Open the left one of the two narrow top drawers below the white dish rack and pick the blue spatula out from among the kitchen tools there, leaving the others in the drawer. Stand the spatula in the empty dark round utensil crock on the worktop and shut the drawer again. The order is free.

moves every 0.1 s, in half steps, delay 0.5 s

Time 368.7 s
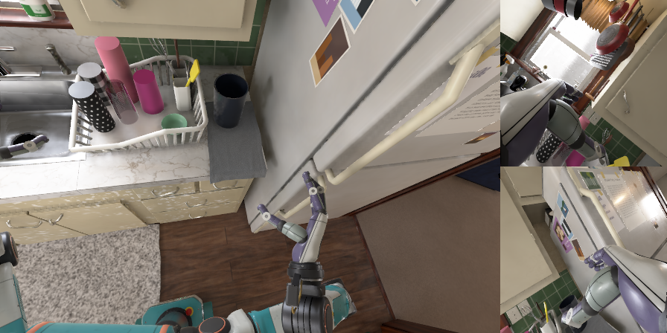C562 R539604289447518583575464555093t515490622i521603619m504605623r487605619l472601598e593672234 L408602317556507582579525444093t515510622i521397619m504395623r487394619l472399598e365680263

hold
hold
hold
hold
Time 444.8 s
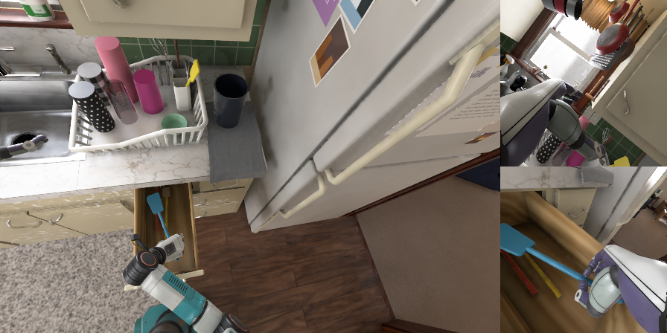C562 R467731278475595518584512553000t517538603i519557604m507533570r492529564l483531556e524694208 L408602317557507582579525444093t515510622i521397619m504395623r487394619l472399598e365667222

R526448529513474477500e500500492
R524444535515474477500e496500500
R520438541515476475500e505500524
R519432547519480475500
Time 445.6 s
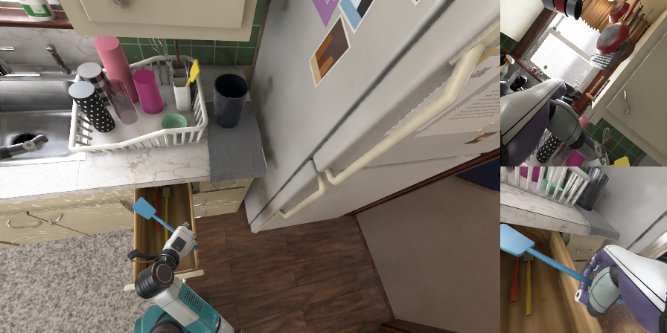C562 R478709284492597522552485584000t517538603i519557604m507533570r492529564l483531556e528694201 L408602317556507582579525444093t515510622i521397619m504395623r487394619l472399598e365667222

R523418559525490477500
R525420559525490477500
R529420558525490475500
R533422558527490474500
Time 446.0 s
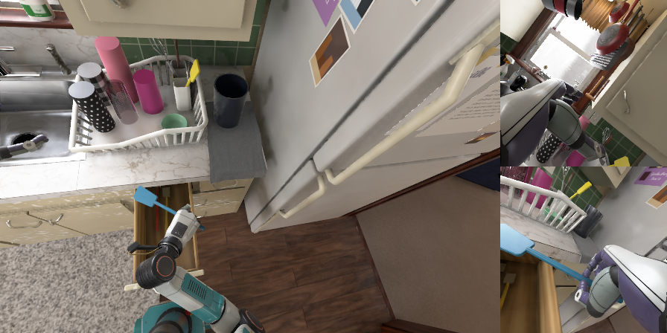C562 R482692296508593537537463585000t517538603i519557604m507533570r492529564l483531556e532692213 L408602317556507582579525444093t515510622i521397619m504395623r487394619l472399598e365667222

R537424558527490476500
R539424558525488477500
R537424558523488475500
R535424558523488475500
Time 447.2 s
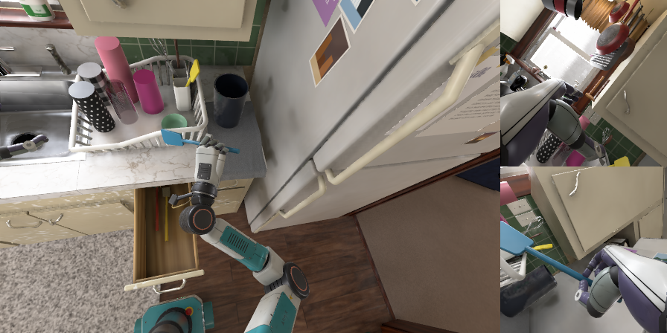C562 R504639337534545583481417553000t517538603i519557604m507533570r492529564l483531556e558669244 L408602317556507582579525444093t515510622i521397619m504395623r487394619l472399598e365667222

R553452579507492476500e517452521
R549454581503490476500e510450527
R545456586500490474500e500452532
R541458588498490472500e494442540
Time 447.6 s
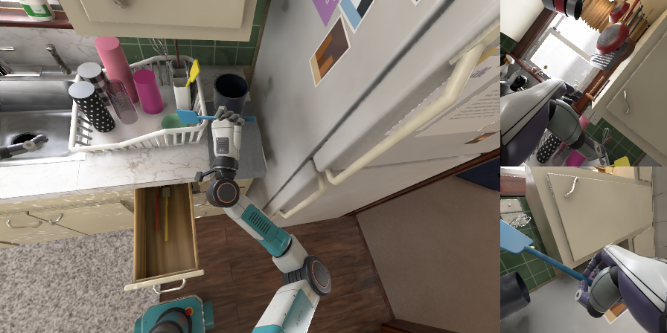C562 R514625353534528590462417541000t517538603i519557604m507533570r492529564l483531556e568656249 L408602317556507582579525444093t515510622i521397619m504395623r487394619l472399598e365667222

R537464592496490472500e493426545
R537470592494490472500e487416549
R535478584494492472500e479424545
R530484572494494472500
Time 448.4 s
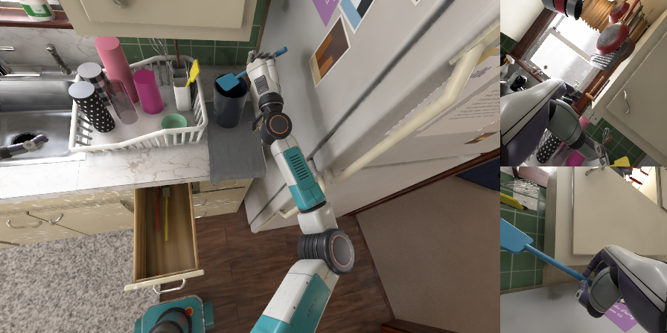C562 R535606393530514594426441532000t517538603i519557604m507533570r492529564l483531556e569625265 L408602317556507582579525444093t515510622i521397619m504395623r487394619l472399598e365667222

hold
hold
hold
R500498500
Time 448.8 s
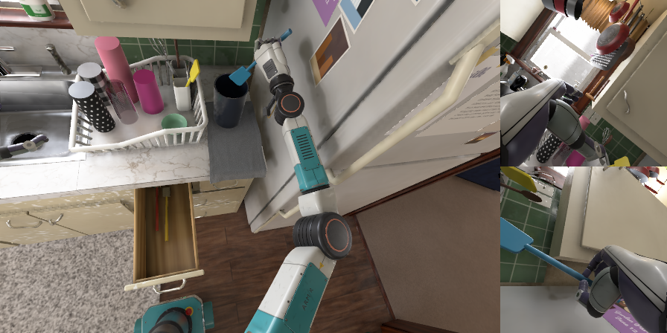C562 R538604402529513595419451531000t517538603i519557604m507533570r492529564l483531556e564619271 L408602317556507582579525444093t515510622i521397619m504395623r487394619l472399598e365667222

hold
hold
hold
hold
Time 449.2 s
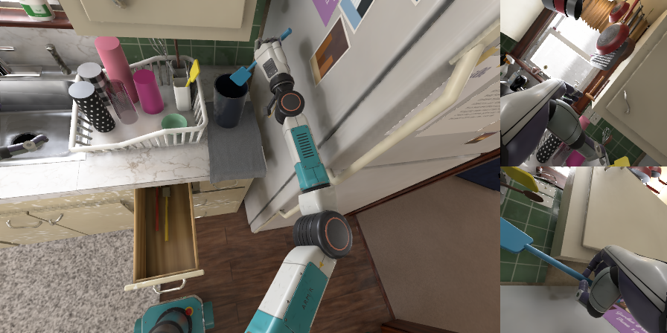C562 R538605402529514595418452532000t517538603i519557604m507533570r492529564l483531556e564619271 L408602317556507582579525444093t515510622i521397619m504395623r487394619l472399598e365667222

hold
hold
hold
hold
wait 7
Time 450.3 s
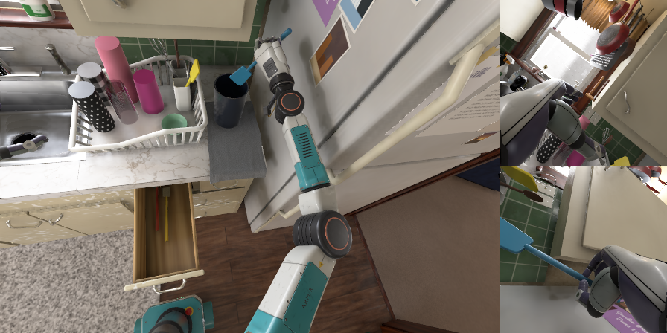C562 R538605402529514595418452532000t517538603i519557604m507533570r492529564l483531556e564619271 L408602317556507582579525444093t515510622i521397619m504395623r487394619l472399598e365667222

hold
hold
hold
hold
hold
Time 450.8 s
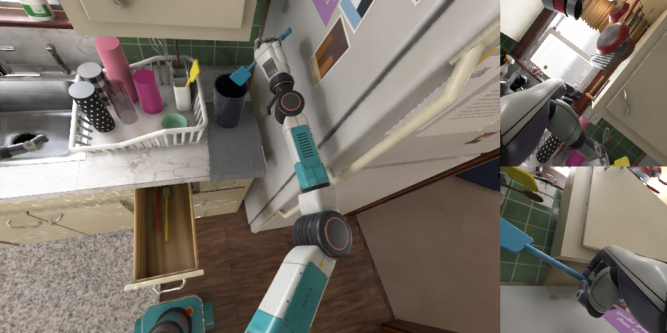C562 R538605402529514595418452532000t517538603i519557604m507533570r492529564l483531556e564619271 L408602317556507582579525444093t515510622i521397619m504395623r487394619l472399598e365667222

hold
hold
hold
hold
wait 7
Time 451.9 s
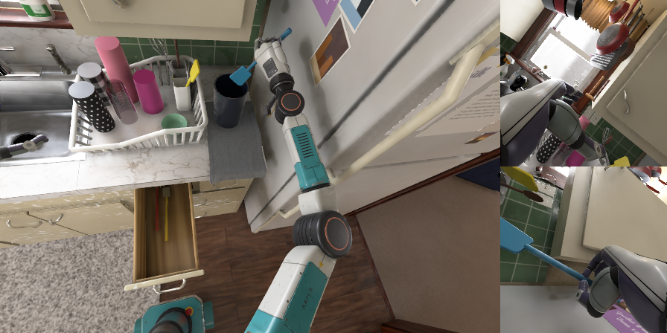C562 R538605402529514595418452532000t517538603i519557604m507533570r492529564l483531556e564619271 L408602317556507582579525444093t515510622i521397619m504395623r487394619l472399598e365667222

hold
hold
hold
hold
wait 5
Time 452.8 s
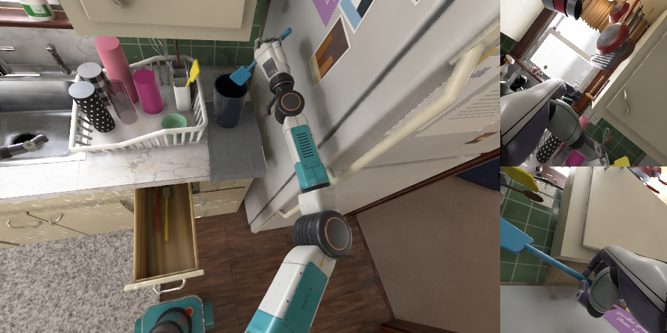C562 R538605402529514595418452532000t517538603i519557604m507533570r492529564l483531556e564619271 L408602317556507582579525444093t515510622i521397619m504395623r487394619l472399598e365667222

hold
hold
hold
hold
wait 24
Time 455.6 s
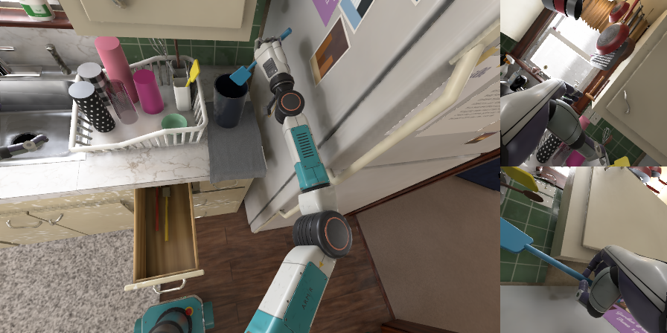C562 R538605402529514595418452532000t517538603i519557604m507533570r492529564l483531556e564619271 L408602317556507582579525444093t515510622i521397619m504395623r487394619l472399598e365667222

hold
hold
hold
hold
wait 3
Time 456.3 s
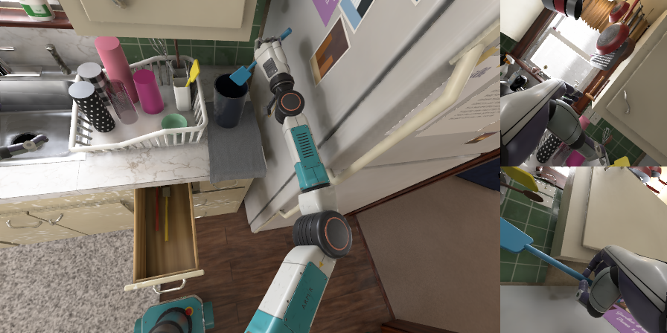C562 R538605402529514595418452532000t517538603i519557604m507533570r492529564l483531556e564619271 L408602317556507582579525444093t515510622i521397619m504395623r487394619l472399598e365667222

hold
hold
hold
hold
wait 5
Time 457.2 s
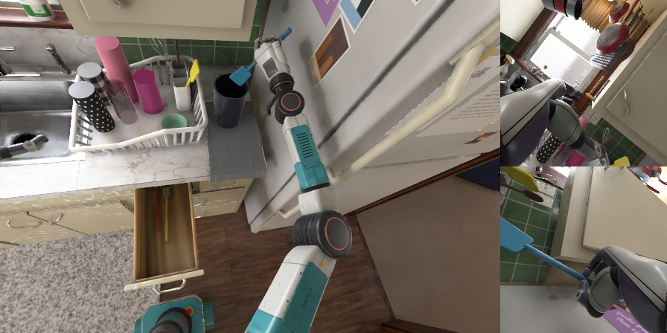C562 R538605402529514595418452532000t517538603i519557604m507533570r492529564l483531556e564619271 L408602317556507582579525444093t515510622i521397619m504395623r487394619l472399598e365667222

hold
hold
hold
hold
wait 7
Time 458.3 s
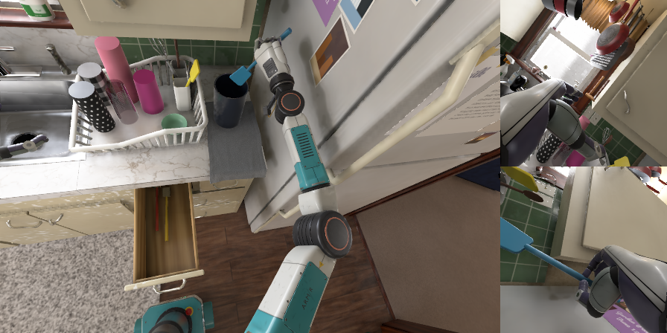C562 R538605402529514595418452532000t517538603i519557604m507533570r492529564l483531556e564619271 L408602317556507582579525444093t515510622i521397619m504395623r487394619l472399598e365667222

hold
hold
R486524503498498498500
R471552510494494494500
R461574516491494490500
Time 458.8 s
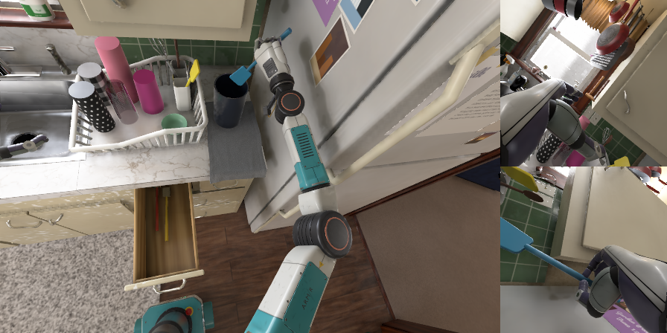C562 R538605402529514595418452532000t517538603i519557604m507533570r492529564l483531556e564619271 L408602317556507582579525444093t515510622i521397619m504395623r487394619l472399598e365667222

R461584520489496489500
R461590524485496485500
R464590528485496481500
R462588530483498479500
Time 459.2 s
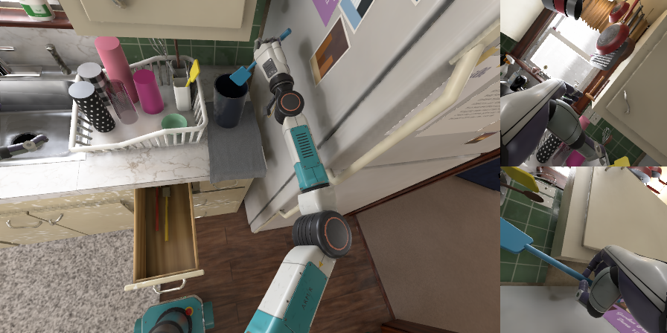C562 R536608402528515595417453531000t517538603i519557604m507533570r492529564l483531556e562621272 L408602317556507582579525444093t515510622i521397619m504395623r487394619l472399598e365667222

R462588528481500477500
R467572526483502479500
R471560520485502483500
R479540513489502487500
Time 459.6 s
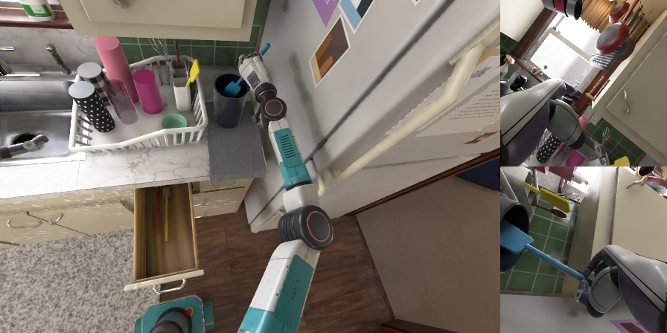C562 R528625407526520594413463532000t517538603i519557604m507533570r492529564l483531556e555625275 L408602317556507582579525444093t515510622i521397619m504395623r487394619l472399598e365667222

R486526507491502490500
R492516502
R494510502498500496500t504520482i503485491r500500499
R496506500t501508495i501495498
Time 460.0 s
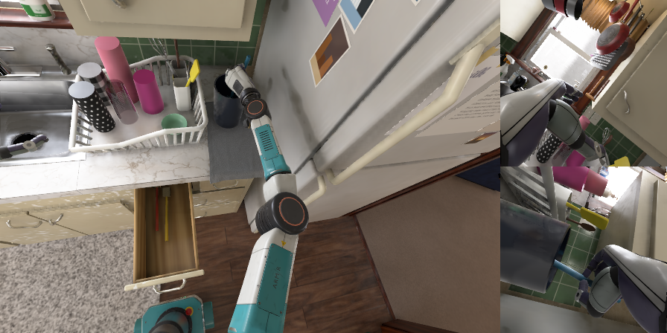C562 R520646414530528591408484535000t517538603i519557604m507533570r492529564l483531556e538625283 L408602317556507582579525444093t515510622i521397619m504395623r487394619l472399598e365667222

R498502500t500499500i500501500r499500500l499500500
Rr499500500l500500499
Rt500498500r500500499l501500500
Ri500500499r501500500l501500500
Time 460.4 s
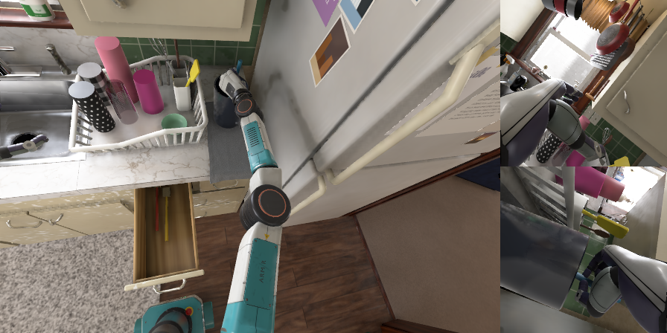C562 R517651415532531589407491537000t517538603i519557604m507533570r492529564l483531556e533625285 L408602317556507582579525444093t515510622i521397619m504395623r487394619l472399598e365667222

Rt500497500i500502500
Rt500492500i499508501m500500504r500500503l500501504
Rt500493500i499507501m500501507l500500505
Rt500497500i499504500m499503510r499501509l500501510
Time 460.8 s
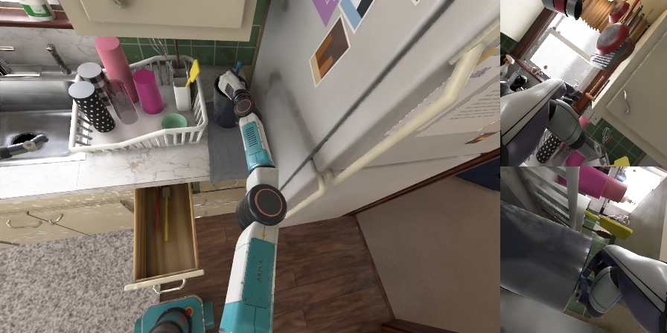C562 R516652415533531589407493537000t517537604i519559605m507533570r491529564l482531556e531625285 L408602317556507582579525444093t515510622i521397619m504395623r487394619l472399598e365667222

Rm499502509r499501506l500500506
Rm500502506r500501505l500501508
Rm500501503r500501503l500501506
Rm500501503r500501503l500501506
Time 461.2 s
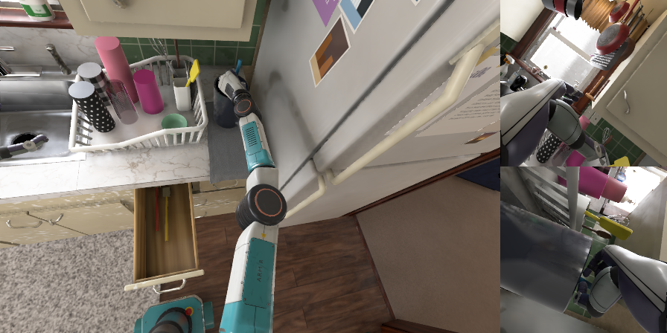C562 R516652415533531589407493537000t517533604i519561605m507533570r492528565l483531556e531625285 L408602317556507582579525444093t515510622i521397619m504395623r487394619l472399598e365667222

Rm500501503r500501503
Rm500501503r500501502
Rm500501503
hold
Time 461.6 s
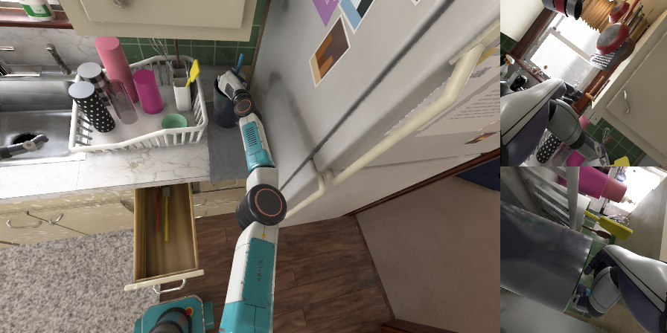C562 R516652415533531589407493537006t517530604i518566605m506535581r492530573l482531566e531625285 L408602317556507582579525444093t515510622i521397619m504395623r487394619l472399598e365667222

Rm500500502
hold
hold
hold
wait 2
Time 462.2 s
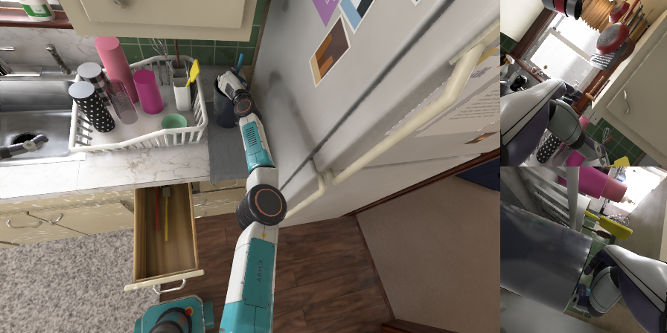C562 R516652415533531589407493537006t517530604i518566605m507536586r492531578l482532570e531625285 L408602317556507582579525444093t515510622i521397619m504395623r487394619l472399598e365667222

hold
hold
hold
hold
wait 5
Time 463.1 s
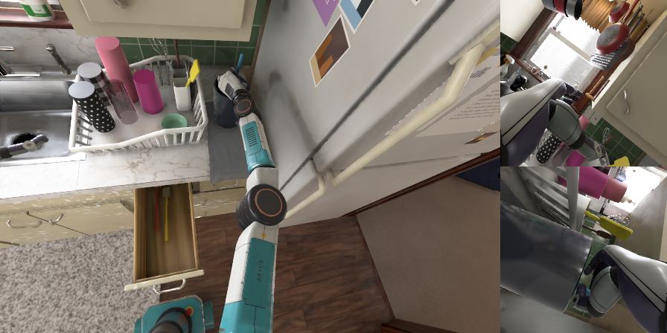C562 R516652415533531589407493537006t517530604i518566605m507536587r492531578l482532570e531625285 L408602317556507582579525444093t515510622i521397619m504395623r487394619l472399598e365667222

hold
hold
hold
hold
hold
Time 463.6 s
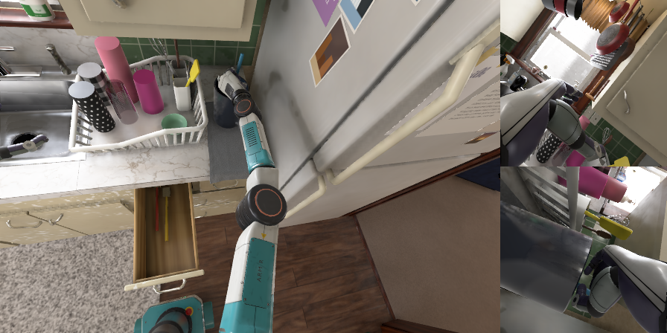C562 R516652415533531589407493537006t517530604i518566605m507536587r492531578l482532570e531625285 L408602317556507582579525444093t515510622i521397619m504395623r487394619l472399598e365667222

hold
hold
hold
hold
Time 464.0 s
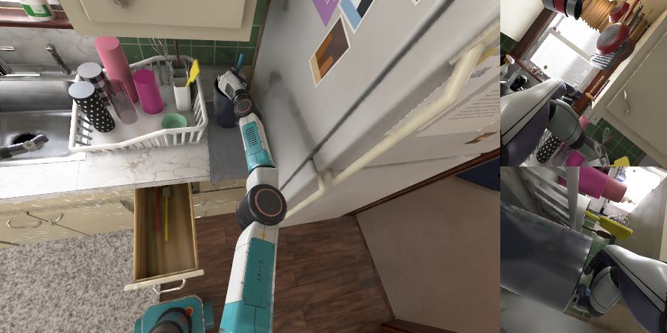C562 R516652415533531589407493537006t517530604i518566605m507536587r492531578l482532570e531625285 L408602317556507582579525444093t515510622i521397619m504395623r487394619l472399598e365667222

hold
hold
hold
hold
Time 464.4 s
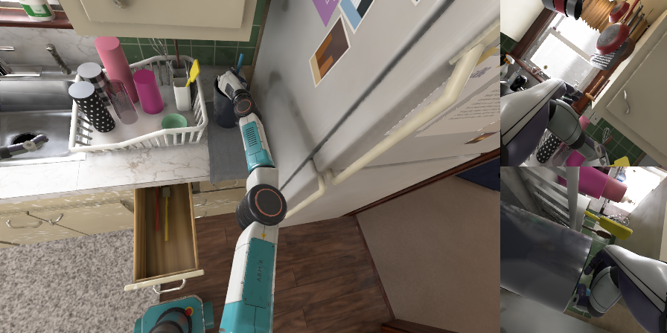C562 R516652415533531589407493537006t517530604i518566605m507536587r492531578l482532570e531625285 L408602317556507582579525444093t515510622i521397619m504395623r487394619l472399598e365667222

hold
hold
hold
hold
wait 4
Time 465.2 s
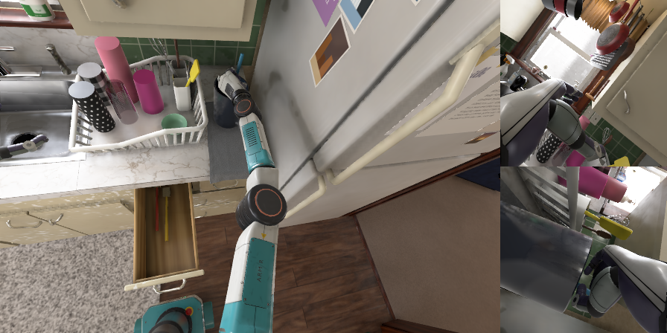C562 R516652415533531589407493537006t517530604i518566605m507536587r492531578l482532570e531625285 L408602317556507582579525444093t515510622i521397619m504395623r487394619l472399598e365667222

hold
R493486488
R487478477
R488482469
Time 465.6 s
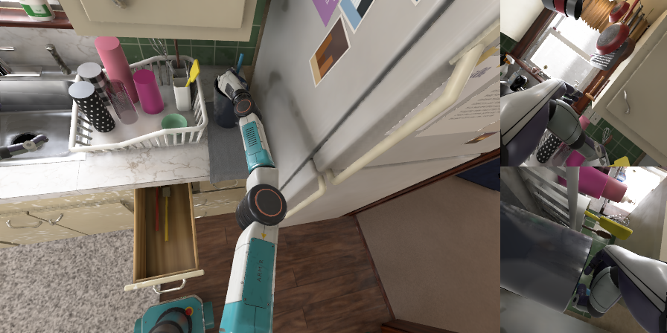C562 R516652415533531589407493537006t517530604i518566605m507536587r492531578l482532570e531625285 L408602317556507582579525444093t515510622i521397619m504395623r487394619l472399598e365667222

R488486465
R487482455498498502500
R488484439498498506500
R497504418499498512500
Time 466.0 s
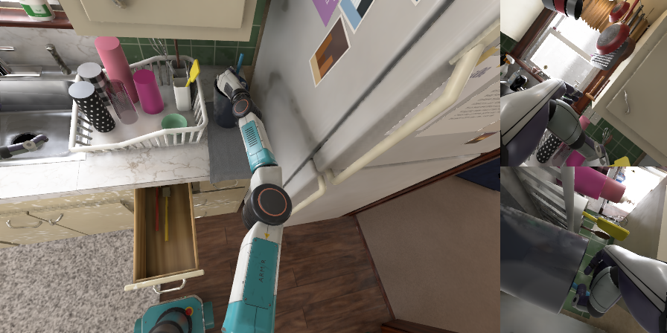C562 R515650413533531589407493537006t517530604i518566605m507536587r492531578l482532570e537620284 L408602317556507582579525444093t515510622i521397619m504395623r487394619l472399598e365667222

R503526406497496518500e582494457
R502538404497496522500e583522451
R501542406497496522500
R499546406497496522500
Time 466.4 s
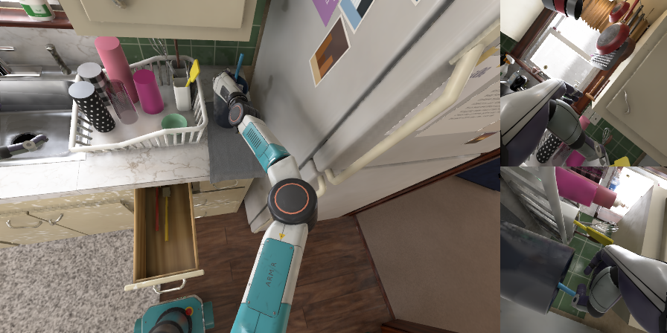C562 R512646403532532590407490536006t517530604i518566605m507536587r492531578l482532570e548604281 L408602317556507582579525444093t515510622i521397619m504395623r487394619l472399598e365667222

R499546408497496522500
R501550410497498520500
R503550410497500518500
R503550410499500518500
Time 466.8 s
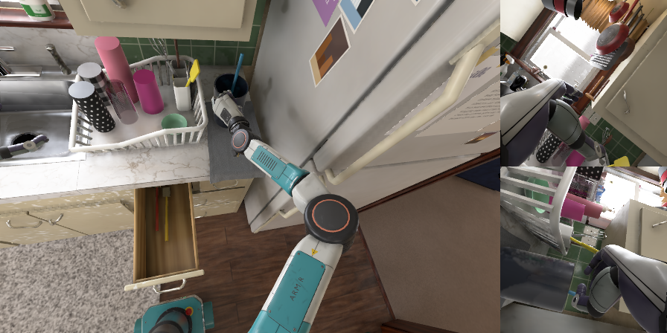C562 R512653385525537589409478535006t517530604i518566605m507536587r492531578l482532570e561603273 L408602317557507582579525444093t515510622i521397619m504395623r487394619l472399598e365667222

R503552410499500518500
R503552410497500518500
R503550410497500518500
R501548408497500518500
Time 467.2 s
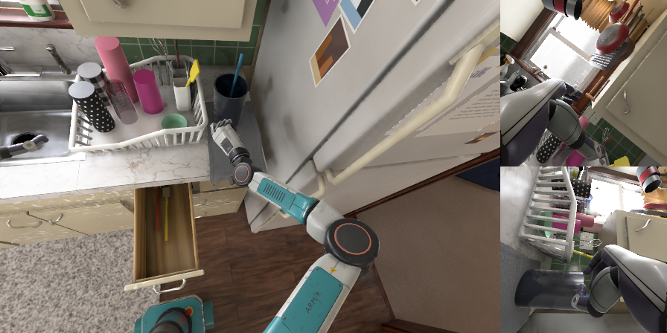C562 R512665362517543588414463535006t517530604i518566605m507536587r492531578l482532570e576612260 L408602317557507582579525444093t515510622i521397619m504395623r487394619l472399598e365667222

R501548408495500516500
R501548408495500516500e513514475
R501548408497500518500e509514481
R501546408497500518500
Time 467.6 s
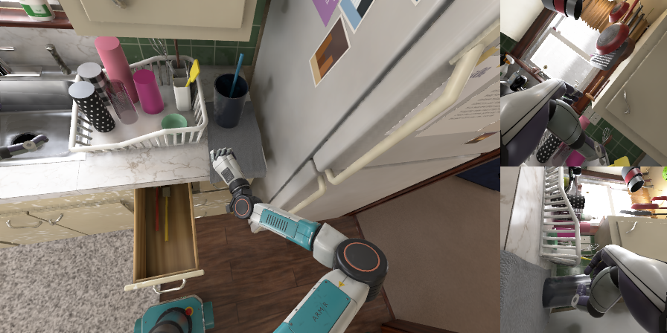C562 R512675344512546588419453536006t517530604i518566605m507536587r492531578l482532570e581617253 L408602317557507582579525444093t515510622i521397619m504395623r487394619l472399598e365667222

R501546408495500516500
R501546406495500516500
R503546406497500518500e503532480
R503546406497500518500e501534482
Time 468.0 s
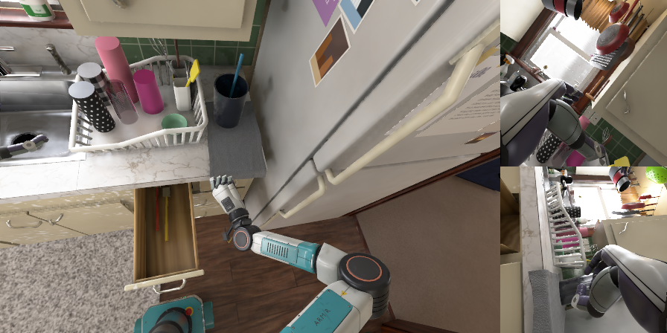C562 R512687321505551586427443537006t517530604i518566605m507536587r492531578l482532570e586622245 L408602317556507582579525444093t515510622i521397619m504395623r487394619l472399598e365667222

R503544406495502516500e499538480
R503544406495502516500
R503544406497500518500
R501544406497500518500
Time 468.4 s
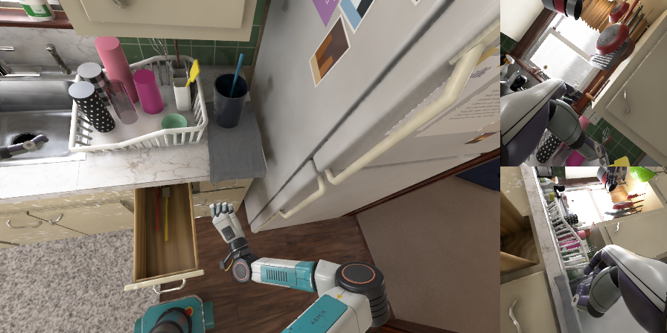C562 R512696303499553585434436539006t517530604i518566605m507536587r492531578l482532570e587626242 L408602317556507582579525444093t515510622i521397619m504395623r487394619l472399598e365667222

R501546406497500518500e487554479
R501546406497502518500e483558477
R499548406497502518500e480562471
R491550410495502518500e478566461
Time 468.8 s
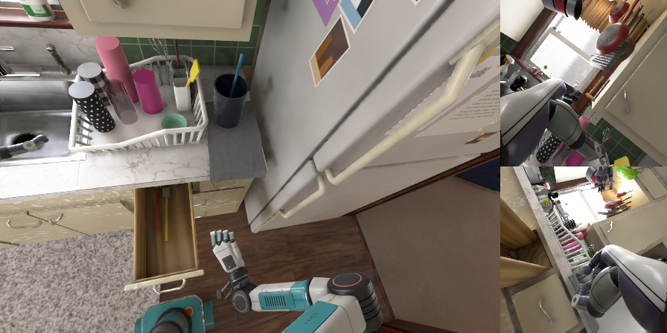C562 R513706282492555583444429542006t517530604i518566605m507536587r492531578l482532570e586635238 L408602317556507582579525444093t515510622i521397619m504395623r487394619l472399598e365667222

R483556417495502518500e473568453
R470562428493502518500
R455568443493502520500e450576459
R444572467491504521500e444574459
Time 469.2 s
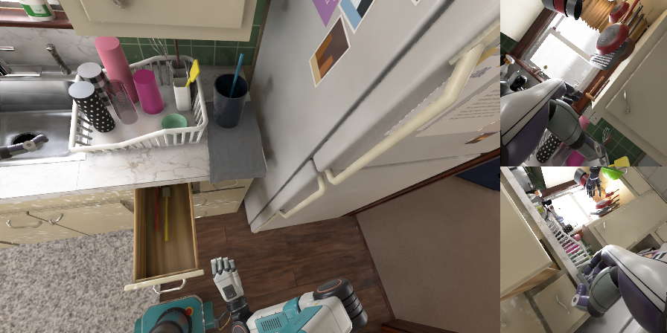C562 R513717258484555582456422544006t517530604i518566605m507536587r492531578l482532570e582650232 L408602317556507582579525444093t515510622i521397619m504395623r487394619l472399598e365667222

R441570483491504519500
R446558495493502514500
R456542501494502508500
R478520503496500504500
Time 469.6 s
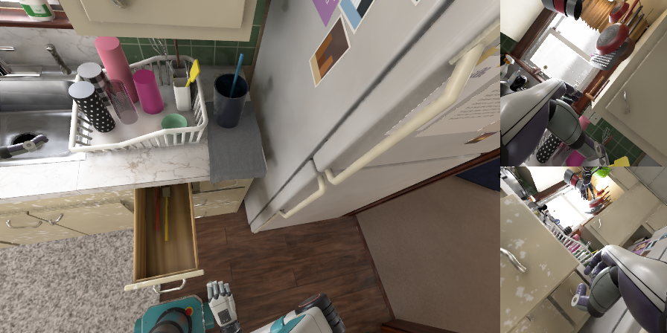C562 R506731242476556580469418548006t517530604i518566605m507536587r492531578l482532570e573666223 L408602317556507582579525444093t515510622i521397619m504395623r487394619l472399598e365667222

R494504500
hold
hold
hold
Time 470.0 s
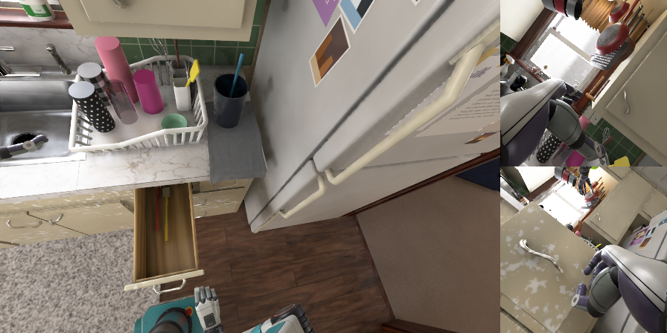C562 R494744240472556578480417553006t517530604i518566605m507536587r492531578l482532570e561678218 L408602317556507582579525444093t515510622i521397619m504395623r487394619l472399598e365667222

hold
hold
R500500500
hold
hold
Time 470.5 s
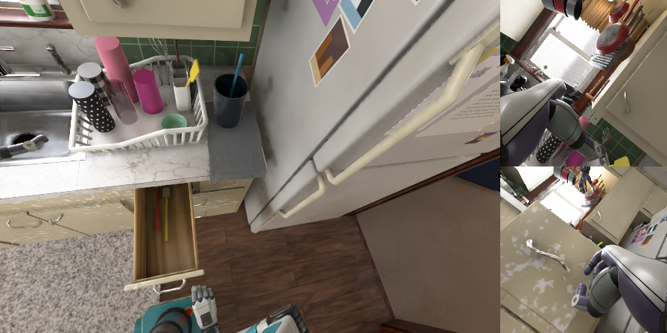C562 R493744240471557577480418553006t517530604i518566605m507536587r492531578l482532570e561678218 L408602317556507582579525444093t515510622i521397619m504395623r487394619l472399598e365667222

hold
hold
hold
hold
hold
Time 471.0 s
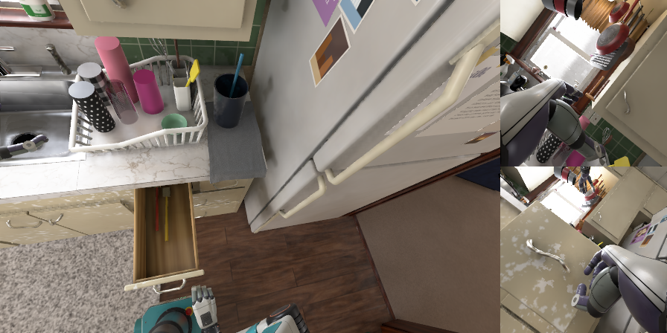C562 R493745241471557577480418553006t517530604i518566605m507536587r492531578l482532570e561678218 L408602317556507582579525444093t515510622i521397619m504395623r487394619l472399598e365667222

hold
hold
hold
hold
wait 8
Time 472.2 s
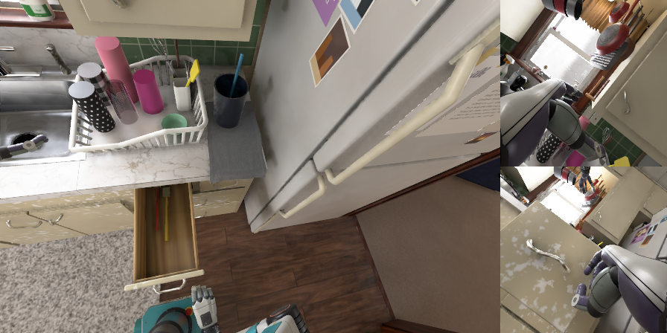C562 R493745241471557577480418553006t517530604i518566605m507536587r492531578l482532570e561678218 L408602317556507582579525444093t515510622i521397619m504395623r487394619l472399598e365667222

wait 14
R497500520
R492500541
R489498555e498494528
R487498561e496494532
R486500573e494494534
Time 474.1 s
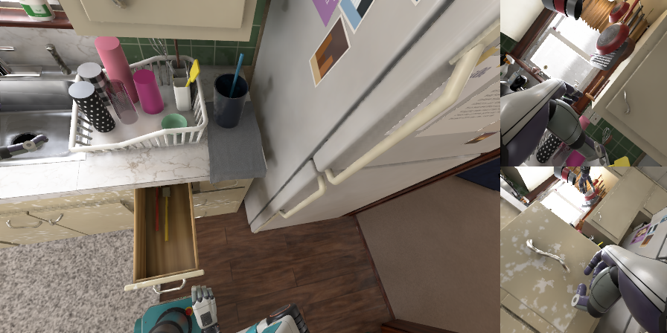C562 R493745241471557577480418553006t517530604i518566605m507536587r492531578l482532570e561678218 L408602317556507582579525444093t515510622i521397619m504395623r487394619l472399598e365667222

R483500589500502500500e492494537
R482500601m499501501e490494541
R480500605498502500500i499503502e486492543
R478500609498504500500e480494543
